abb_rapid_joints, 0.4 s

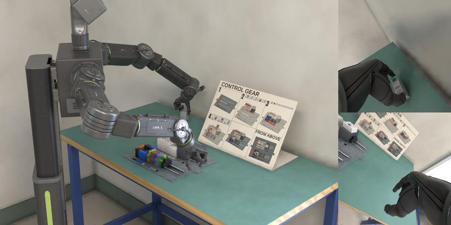R joints 65 89 -86 122 69 -36 15, 431 -329 150, 0 1 -100, 90 43 0, 21, tips 12 16 104, 12 62 105, 5 37 62, -9 34 56, -18 33 50. L joints 80 39 -128 49 80 -73 150, 545 508 37, 17 12 -98, 57 -82 0, 28, tips 12 -11 104, 13 -67 105, 5 -36 62, -8 -34 56, -18 -32 50. Torso joints 826. Base. Camera 95 -1936 973, 14 92 -35, 99 -15 -1
T_ROB_R: MoveAbsJ [65.1,88.8,-86.1,121.6,69.4,-35.9,14.5], vmax, fine, tool0;
T_ROB_R: g_MoveTo 20.9;
T_ROB_R: Set_thumb [12.3,16.0,104.2];
T_ROB_R: Set_index [12.5,62.4,104.9];
T_ROB_R: Set_middle [5.3,36.6,62.3];
T_ROB_R: Set_ring [-8.6,33.5,55.8];
T_ROB_R: Set_little [-17.7,32.8,50.0];
T_ROB_L: MoveAbsJ [80.3,39.2,-127.9,48.6,79.6,-73.4,149.5], vmax, fine, tool0;
T_ROB_L: g_MoveTo 28.0;
T_ROB_L: Set_thumb [12.4,-10.9,104.2];
T_ROB_L: Set_index [12.7,-66.7,105.2];
T_ROB_L: Set_middle [5.0,-36.4,62.2];
T_ROB_L: Set_ring [-7.9,-34.1,55.7];
T_ROB_L: Set_little [-17.7,-32.4,49.6];
Set_torso [826.4];
Set_base [0.0,0.0,0.0];

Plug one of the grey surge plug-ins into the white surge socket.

T_ROB_R: MoveAbsJ [65.1,88.9,-86.1,121.6,69.4,-35.8,14.5], vmax, fine, tool0;
T_ROB_R: g_MoveTo 21.0;
T_ROB_R: Set_thumb [12.4,15.9,104.2];
T_ROB_R: Set_index [12.4,62.2,104.9];
T_ROB_R: Set_middle [5.2,36.6,62.5];
T_ROB_R: Set_ring [-8.6,33.5,55.7];
T_ROB_R: Set_little [-17.4,32.9,50.1];
T_ROB_L: MoveAbsJ [83.4,41.3,-128.6,55.0,77.7,-74.7,151.5], vmax, fine, tool0;
T_ROB_L: g_MoveTo 10.6;
T_ROB_L: Set_thumb [13.5,-32.9,100.2];
T_ROB_L: Set_index [14.7,-45.3,101.1];
T_ROB_L: Set_middle [5.0,-36.4,59.2];
T_ROB_L: Set_ring [-7.9,-34.1,52.3];
T_ROB_L: Set_little [-17.7,-32.4,47.6];
Set_base [-0.1,-0.1,0.0];
